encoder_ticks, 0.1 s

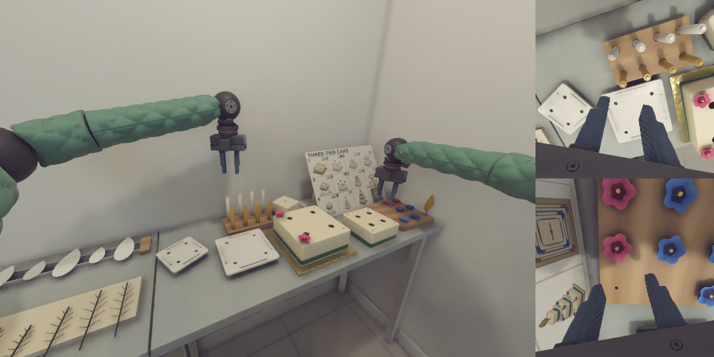R joints 104 40 -108 57 -76 88 -114, 1001 -458 87, -1 0 -100, -76 -64 0, 44. L joints 112 40 -94 94 107 -99 54, 804 186 252, 0 0 -100, -1 -100 0, 34. Torso joints 467. Base. Head 4 20. Camera 157 6 467, 93 7 -35, 8 -100 0
3230,2498,822,2699,1181,3052,748,44,3323,2508,980,3117,3264,924,2660,34,467,0,0,2048,2098,2274

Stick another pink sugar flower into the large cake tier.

3209,2477,825,2629,1181,3044,734,44,3323,2508,980,3117,3264,924,2660,34,467,0,0,2048,2098,2274
